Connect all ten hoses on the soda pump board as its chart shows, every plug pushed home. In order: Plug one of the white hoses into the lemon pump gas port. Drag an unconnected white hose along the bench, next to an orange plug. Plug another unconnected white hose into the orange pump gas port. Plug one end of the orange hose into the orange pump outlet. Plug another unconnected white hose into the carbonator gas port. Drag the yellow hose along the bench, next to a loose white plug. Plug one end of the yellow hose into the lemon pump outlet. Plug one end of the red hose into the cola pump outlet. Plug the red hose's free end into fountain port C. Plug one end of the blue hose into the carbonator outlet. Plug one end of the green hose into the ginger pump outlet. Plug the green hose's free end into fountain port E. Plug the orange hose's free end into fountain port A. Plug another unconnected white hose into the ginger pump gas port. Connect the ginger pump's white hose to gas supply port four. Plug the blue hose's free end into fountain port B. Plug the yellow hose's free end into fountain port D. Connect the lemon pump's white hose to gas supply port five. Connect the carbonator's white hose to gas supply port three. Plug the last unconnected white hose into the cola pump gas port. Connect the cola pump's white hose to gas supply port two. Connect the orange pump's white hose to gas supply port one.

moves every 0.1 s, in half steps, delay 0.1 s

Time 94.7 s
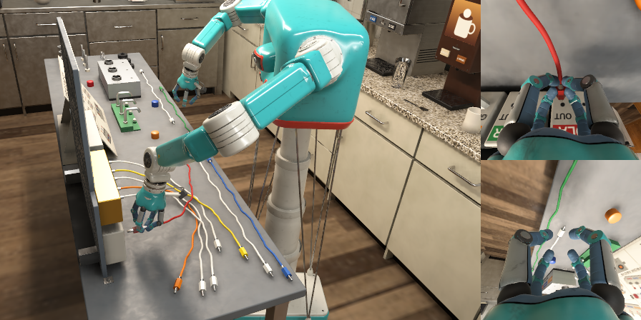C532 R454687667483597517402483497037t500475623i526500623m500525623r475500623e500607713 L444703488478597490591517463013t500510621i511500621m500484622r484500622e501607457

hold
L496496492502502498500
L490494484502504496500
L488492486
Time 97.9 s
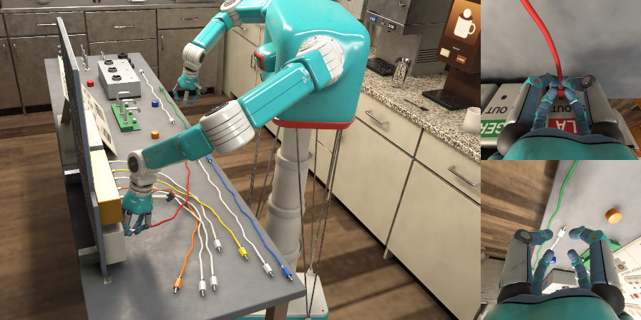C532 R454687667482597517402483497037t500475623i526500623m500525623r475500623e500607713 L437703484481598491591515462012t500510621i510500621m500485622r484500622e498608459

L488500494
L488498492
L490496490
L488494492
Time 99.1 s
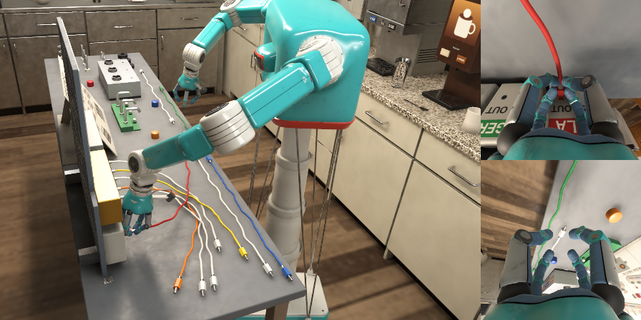C532 R455687666483597517402483500037t500475623i526500623m500525623r475500623e500607713 L437703484480598491591515461012t500510621i511500621m500484622r484500622e498608459

R518498486500526500500 Lt500515502i514500502m500490501r491500501
R522496484500532500500 L502496500t500515502i516500502m500489501r490500501
R524496482500534500500 L502494500t500509501i512500502m500490501r490500501
R524498480500536500500 L508484502t500502501i504500501m500496501r496500501
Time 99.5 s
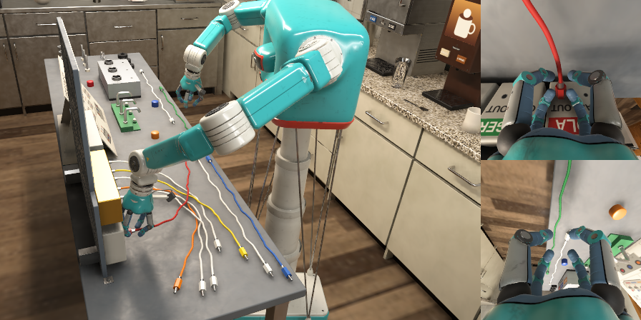C532 R458687663487597520404483520037t500475623i526500623m500525623r475500623e499610712 L437702484480598491591516462036t500525623i524500623m500476623r477500623e499608459

R524498482500536500500 L514470506m500500501r498500500
R526498482500536500500 L528454512500498500500t500499500m500501500e510464480
R526498482500536500500 L540446514500494500500r501500500
R526496482500536500500 L548452511500484500500
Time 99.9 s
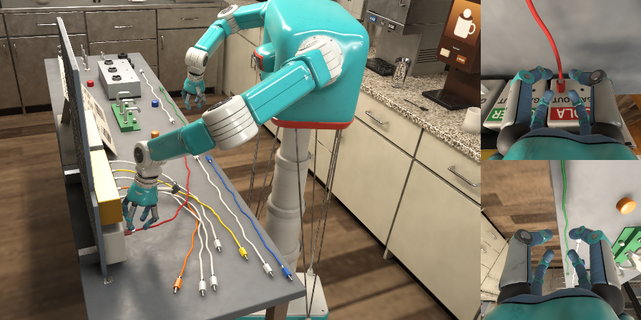C532 R463687659493597523413483545037t500475623i526500623m500525623r475500623e498614709 L441695486479597491591516463038t500525623i526500623m500474623r474500623e500603456

R526496480500536500500 L552466509500472502500
R524498480500536500500e494514486 L550478507498468502500
R522498482500534500500 L546486505498468500500
R518498486500528500500 L544488505500468500500
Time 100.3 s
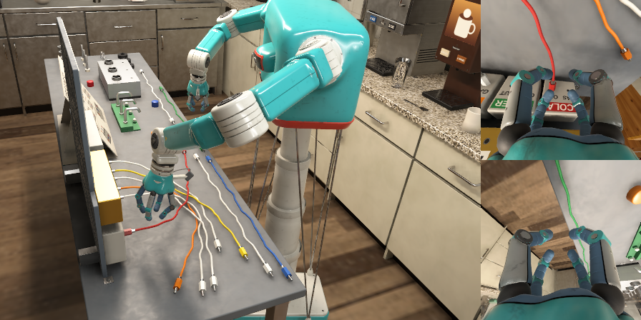C532 R469687655499597524428483567037t500475623i526500623m500525623r475500623e497617707 L452689488481597486597517481037t500525623i525500623m500475623r475500623e505598451

R516498488500522498500 L542490505500470500500
R512496492500516498500 L536490504500476502500
R510498496500510500500 L526492504500482502500
R506498498500506500500 L518494502500486500500
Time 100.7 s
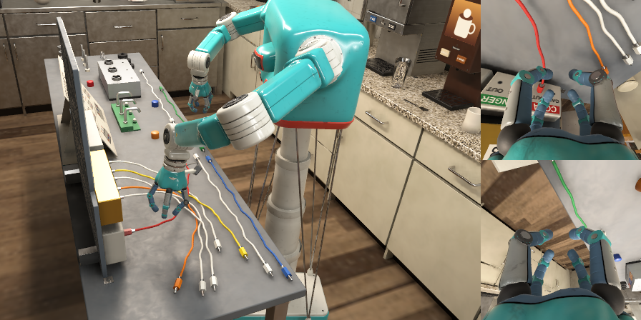C532 R471687652504597524439483578037t500475623i526500623m500525623r475500623e497620705 L460687488483597483598517501037t500525623i525500623m500475623r475500623e508598449

L514496502500490500500
hold
hold
hold
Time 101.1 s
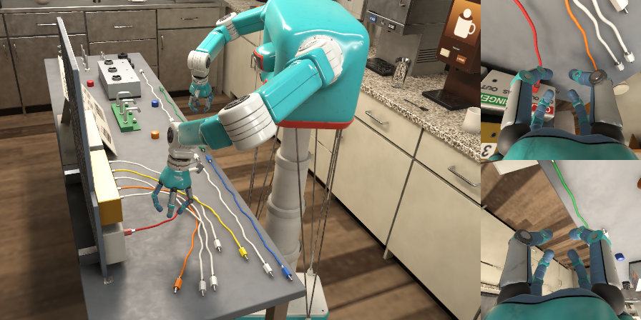C532 R472687652504597524441483579037t500475623i526500623m500525623r475500623e497620705 L462687488484597482598518507037t500525623i525500623m500475623r475500623e509598448

B500500504
B500500515
L502496500 B500500533
R502498498 L506496498 B500501549
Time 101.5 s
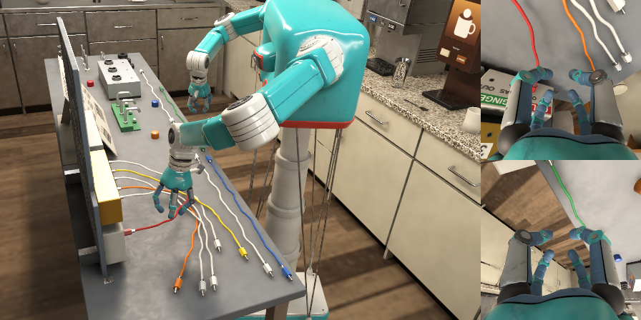C532 R470687650504597524439483577037t500475623i526500623m500525623r475500623e495620704 L464687487485597481598517510037t500525623i525500623m500475623r475500623e510598448

B500502559
R498498498 L500500498 B500504565
B500505567
B501507562
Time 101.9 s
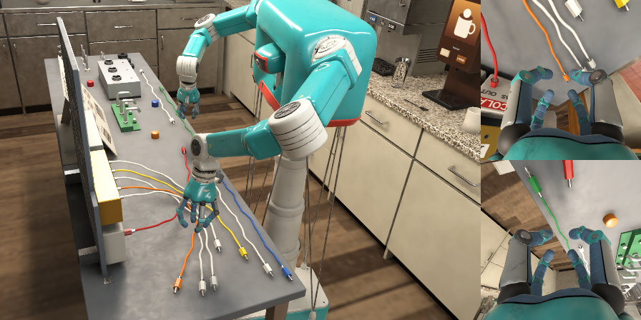C532 R459687635499597524426483565037t500475623i526500623m500525623r475500623e476620694 L483687473488597479595517527037t500525623i525500623m500475623r475500623e533598443

B500510553
B500511540
B499513525
R502498502
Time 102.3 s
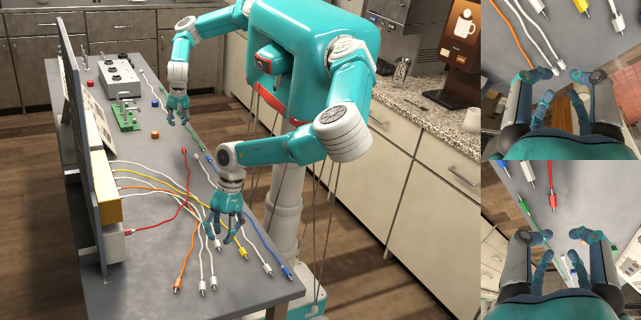C532 R451687621496597524417483553037t500475623i526500623m500525623r475500623e458620680 L499687464491597477590517540037t500525623i525500623m500475623r475500623e555598442

R502498506 L498496504
hold
hold
hold
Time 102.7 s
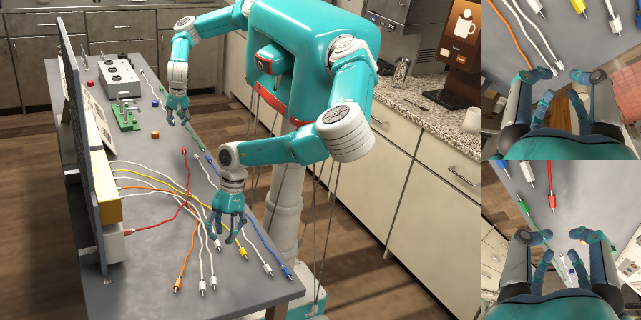C532 R452687621496597524417483553037t500475623i526500623m500525623r475500623e457620679 L499687465491597477590517541037t500525623i525500623m500475623r475500623e557598443

R508514492500502500500 B500500500
R518532484
R526548474500504500500
R528554472500506502500
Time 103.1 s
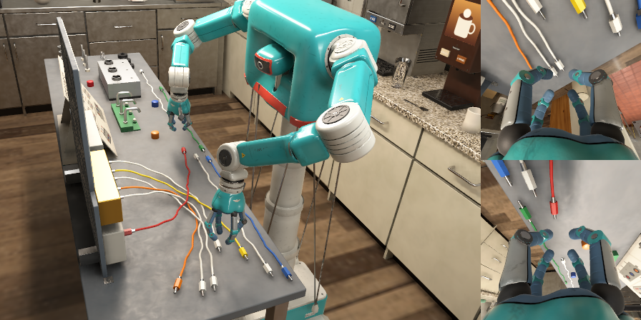C532 R454692619496597524418483554037t500475623i526500623m500525623r475500623e457623677 L499687464491597477590517541037t500525623i525500623m500475623r475500623e557598443

R524546476
R518532484500502500500
R510516492
R504504498498502500500
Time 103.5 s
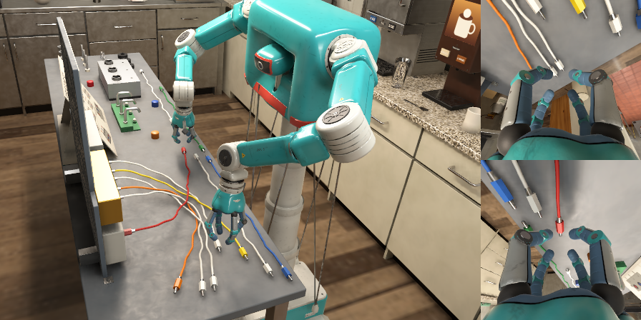C532 R458701614496597524419483556037t500475623i526500623m500525623r475500623e460631671 L499687464491597477590517541037t500525623i525500623m500475623r475500623e557598443

hold
L500498502
R502498502t500504500i495500500m500495500r504500500
R502502504496498500500m500494500r505500500
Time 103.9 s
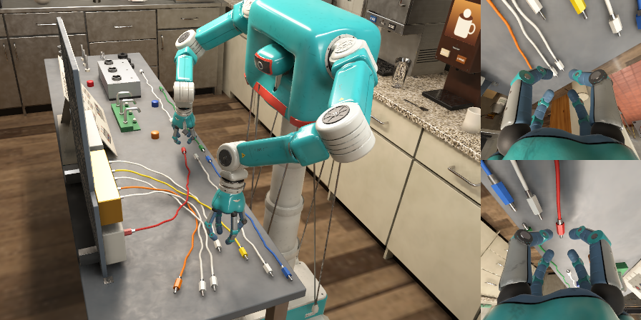C532 R458702614496597524420483557037t500475623i525500623m500525623r475500623e460632671 L499687465491597477590517541037t500525623i525500623m500475623r475500623e557598443

R500506506492498498500t500504500i494500500r505500500
R498512510486496498500t500503499i495500498m500495498r505500498
R498518514482496496500t500510496i484500493m500484493r515500493
R500522518480494496500t500503499i495500498m500495498r505500498
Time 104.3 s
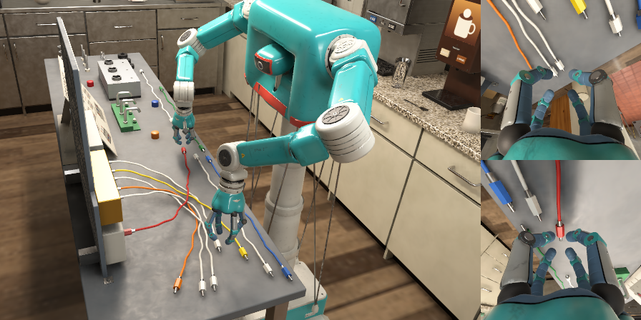C532 R458704615497599516418489556025t500480622i519500622m500518622r481500622e461631675 L499687465491597477590517541037t500525623i525500623m500475623r475500623e557598443

R500526518478494496500t500506498i490500496m500490496r510500496
R500530514480494496500t500496503i508500504m500508504r493500504
R498530508486496498500
R500526504m500509503
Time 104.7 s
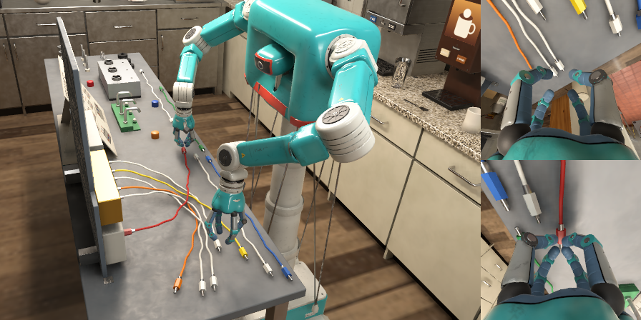C532 R458711618500600502416499554016t500484622i513500621m500513621r486500621e466631684 L499687465491597477590517541037t500525623i525500623m500475623r475500623e557598443

R502520502e502506496
R506512502
R508502502
R512498502
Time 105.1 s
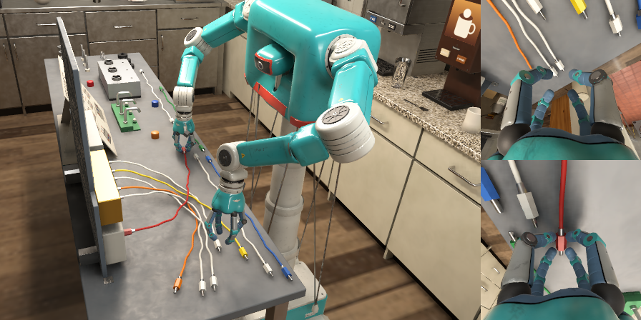C532 R458715619500600500415500553025t500481624i519500623m500519623r481500623e467632684 L499687465491597477590517541037t500525623i525500623m500475623r475500623e557599443

R510496504t500496500i504500500m500504500r496500500
R504496502t500494500i506500500m500506500r494500500
R498498498502500500500t500497500i503500500m500503500r497500500
R498498490512500502500
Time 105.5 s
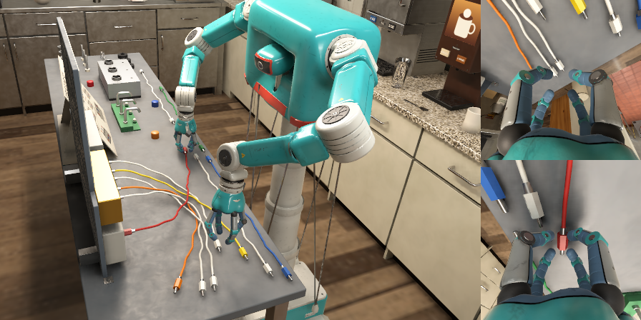C532 R459715619500600500415500553033t500477624i523500623m500523623r477500623e467632685 L499687465491597477590517541037t500525623i525500623m500475623r475500623e557598443

R504498482524500506500
R506498476532500508500
R506500480530500508500
R504502488518500506500 L502496500
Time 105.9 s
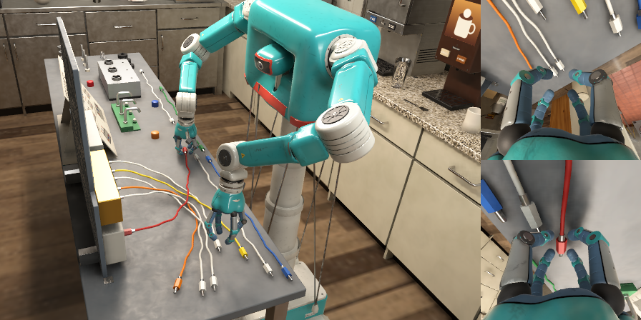C532 R459715615496598518416487552033t500477624i523500623m500523623r477500623e465636675 L499687465491597477590517541037t500525623i525500623m500475623r475500623e557598443

R504508496
R502508500
R502508502
R500508502
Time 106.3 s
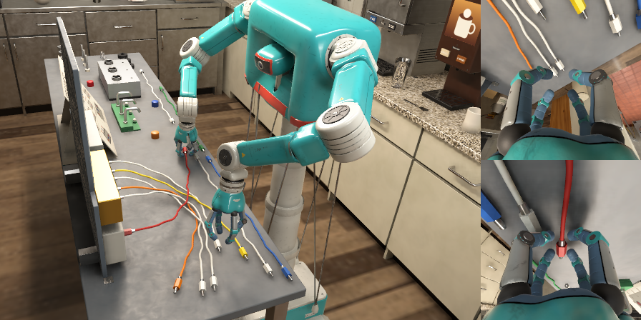C532 R460716614494597523416483552031t500478623i523500623m500523623r477500623e464638669 L499687465491597477590518541037t500525623i525500623m500475623r475500623e557598443

Rt500503500i496500500m500497500r504500500
Rt500504500m500496500r505500500
Rt500503501i496500501r505500500
R500504504502500500500t500503501i497500501m500496500r505500500
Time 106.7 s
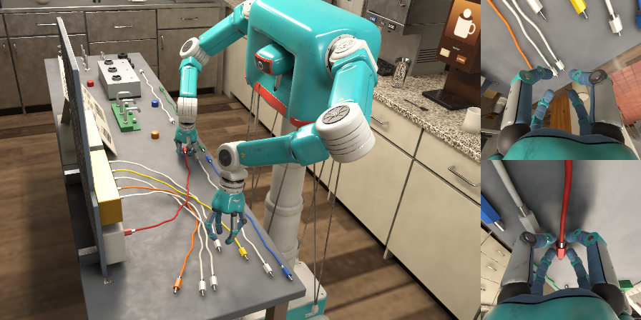C532 R460716614494597523416483552024t500483622i518500622m500521623r480500623e464638669 L499687464491597477590517541037t500525623i525500623m500475623r475500623e557598443

Rt500503501i497500501m500496500r505500500
Rt500503501i496500501m500495501r506500500
Rt500504501i496500501m500501500r500500499
Rt500504500i501500500r500500499
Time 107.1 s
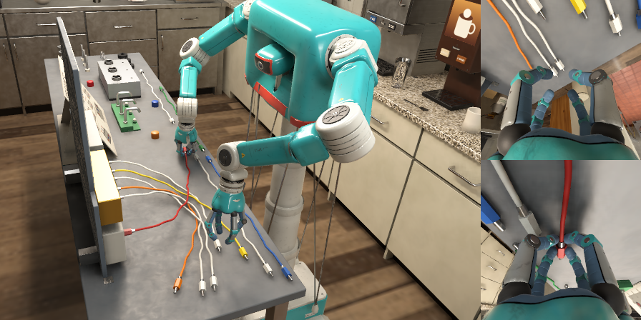C532 R460716614494597523416483551018t500487623i515500623m500518624r483500624e464638669 L499687464491597477590517541037t500525623i525500623m500475623r475500623e557598443

Rt500505497i491500496m500489495r512500495
Rt500507496i488500494m500485494r516500494
Rt500507496i487500494m500485494r515500494
Ri486500493m500484493r516500492
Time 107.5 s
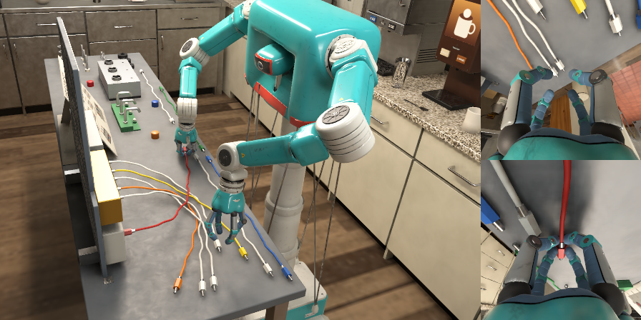C532 R460716614494597524416483551015t500489623i514500623m500517623r485500623e464638669 L499687465491597477590517541037t500525623i525500623m500475623r475500623e557598443

Rt500509495i485500492m500483492r517500491
Ri484500492m500482492r518500491
Rt500510494i483500491m500481490r519500490
R502500504t500511494i482500490m500480489r521500489
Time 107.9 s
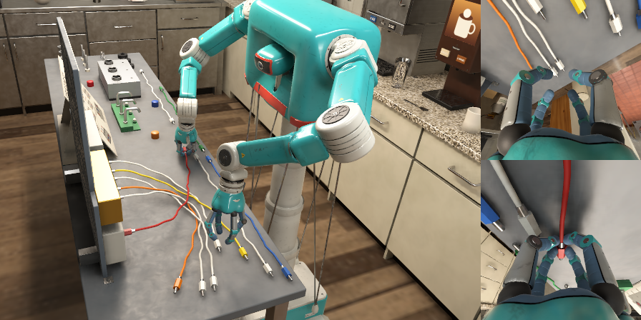C532 R460717614494597524416482551014t500489622i513500623m500517623r485500623e464638669 L499687464491597477590517541037t500525623i525500623m500475623r475500623e557598443

R502484504t500512493i481500489m500478488r522500488
R502464504500498500500i480500488m500477487r523500487
R500438502498488500500t500513492i479500487m500476486r524500485e480468512
R500422500500478500500t500514491i478500486m500475485r525500484e474458512 L502498500
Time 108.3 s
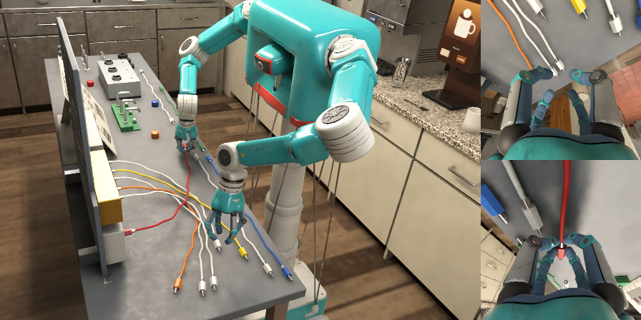C532 R460712615494597524415482550014t500489622i513500622m500517623r485500624e464637670 L499687465491597477590517541037t500525623i525500623m500475623r475500623e557598443

R498424496500470500500i477500485m500474484r526500483e474458506
R494434490500466500500t500515490i476500484m500473483r527500482
R484444480500464500500t500516490i475500483m500472482r528500481
R478450470500462498500t500516489i474500482m500471481r529500480
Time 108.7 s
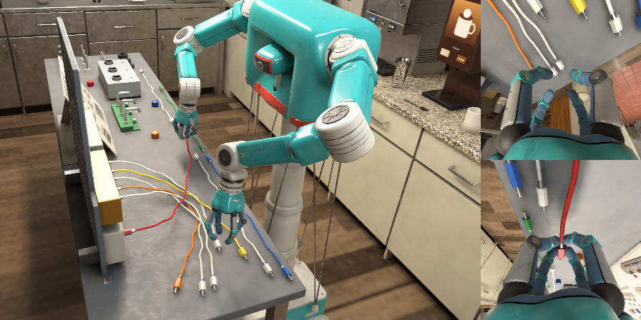C532 R458695612488597521405483526013t500490622i513500622m500517623r485500624e457626671 L499687465491597477590517541037t500525623i525500623m500475623r475500623e557598443

R472458464500462500500
R470460460500462500500
R467462458500462500500
R465464454500462500500
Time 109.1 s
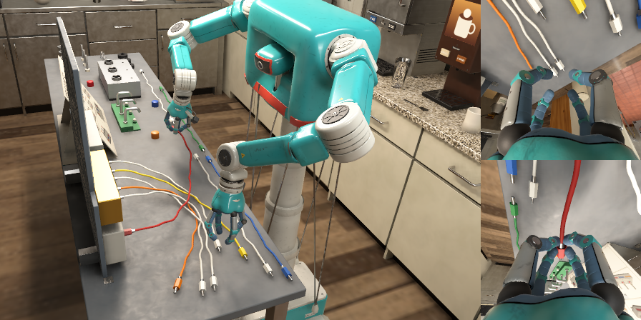C532 R452688605483597517401483501013t500490622i513500622m500517623r485500624e453622667 L499687464491597477590517541037t500525623i525500623m500475623r475500623e557598443

R463464452500464500500
R463464454500464500500
R463464454500462500500
R465464454500462500500
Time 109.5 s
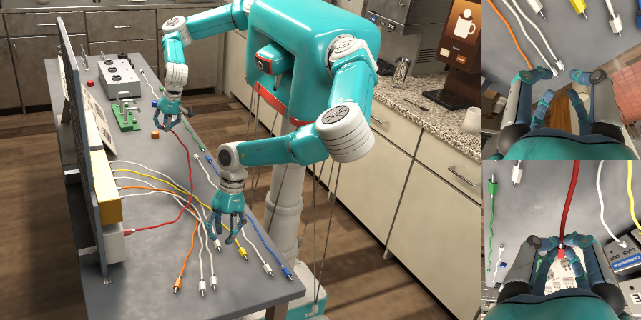C532 R443680595479597513405483474013t500490622i513500622m500517623r485500624e449616660 L499687464491597477590517541037t500525623i525500623m500475623r475500623e557598443

R465464454498462502500
R463466454498462502500e488470472
R463466454500462500500e488468470
R463468454500462500500
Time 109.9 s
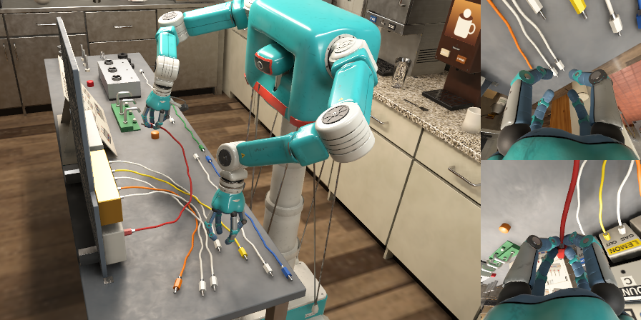C532 R435673584476597506417483448013t500490622i513500622m500517623r485500624e446610653 L499687465491597477590517541037t500525623i525500623m500475623r475500623e557598443

R461470452500462500500
R461472452500462500500
R461476450498462500500
R461482450498462500500
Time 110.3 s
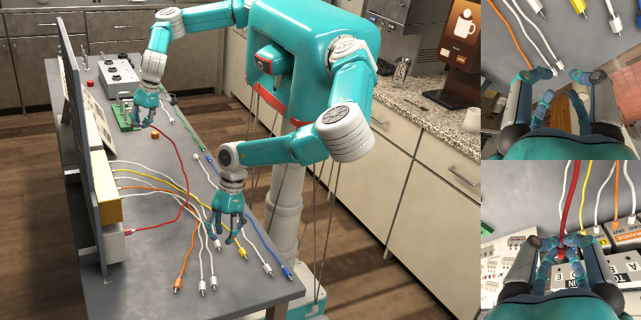C532 R426667574476597499435483426013t500490622i513500622m500517623r485500624e444605646 L499687464491597477590517541037t500525623i525500623m500475623r475500623e557598443

R463492454500462502500
R468504460500464502500
R470524472500468500500
R474540482500474500500
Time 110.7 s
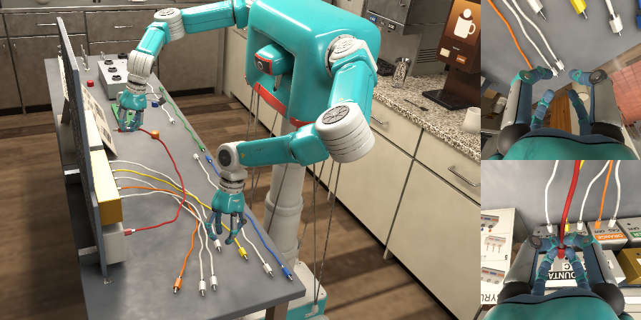C532 R418667564477597492457483411013t500490622i513500622m500517623r485500624e444604639 L499687464491597477590517541037t500525623i525500623m500475623r475500623e557598443

R476536486
R476522488498496502500
R486508494
R496500500500500500500
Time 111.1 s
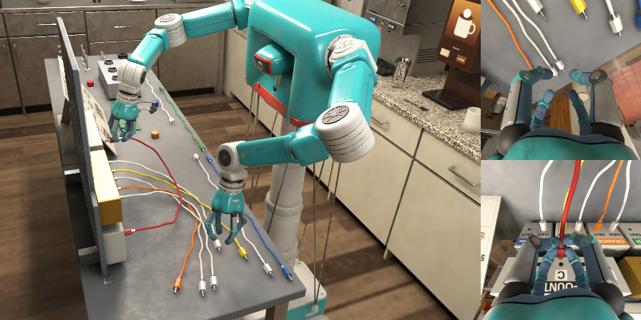C532 R412675561478597490465483408013t500490622i513500622m500517623r485500624e446608634 L499687464491597477590517541037t500525623i525500623m500475623r475500623e557598443

hold
hold
R496494498498496504500
R490490494498494506500
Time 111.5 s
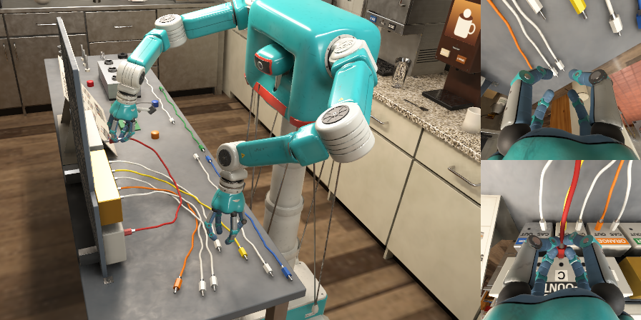C532 R412675561478597490466483408013t500490622i513500622m500517623r485500624e446608633 L499687464491597477590517541037t500525623i525500623m500475623r475500623e557598443

R488492494498496504500
R490494496
R492496496
R492496496
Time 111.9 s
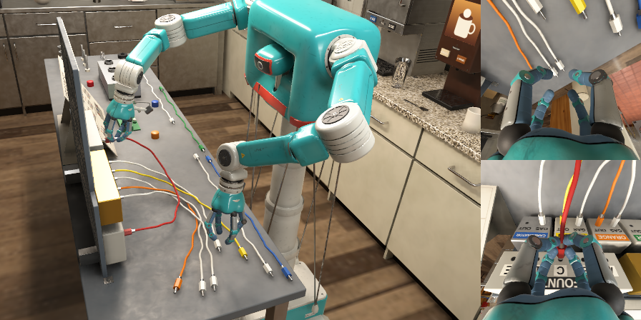C532 R409674560476596488469481407013t500490622i513500622m500517623r485500624e446607633 L499687464491597477590517541037t500525623i525500623m500475623r475500623e557598443

R492498498
R492496496
R492496496
R492496496t500518487i471500479m500467477r532500476
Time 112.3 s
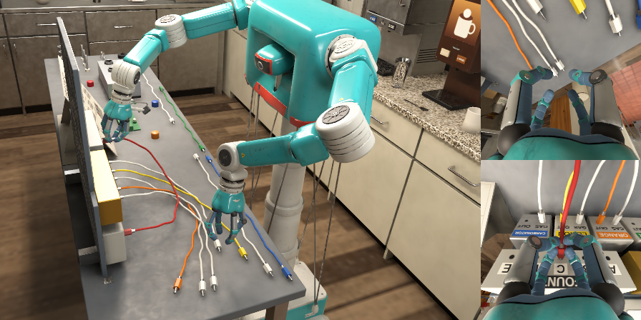C532 R408674559476596488468481407013t500490622i513500622m500517623r485500623e446607631 L499687465491597477590517541037t500525623i525500623m500475623r475500623e557598443

R492496496t500521486i468500476m500465474r535500473
Rt500523483i466500472m500462470r538500469
hold
Ri466500472
